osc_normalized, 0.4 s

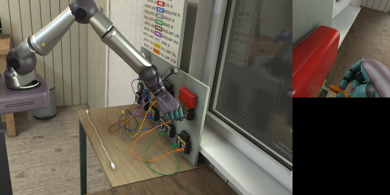R 602 -389 199, 44 -5 -90, -10 -99 0, 0, tips 17 35 106, 19 55 108, 7 45 63, -11 43 56, -22 42 50. Base. Camera -85 -1220 742, 49 78 -39, 86 -50 7

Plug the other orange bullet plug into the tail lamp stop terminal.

[0.011, 0.002, 0.025, 0.000, 0.000, 0.000, 1.00, 0.000, 0.000, 0.000, 0.000, -0.001, -0.001, 0.000, 0.000, 0.000, 0.000, 0.000, 0.000, 0.000, 0.000, 0.000, 0.000, 0.000, 0.000]
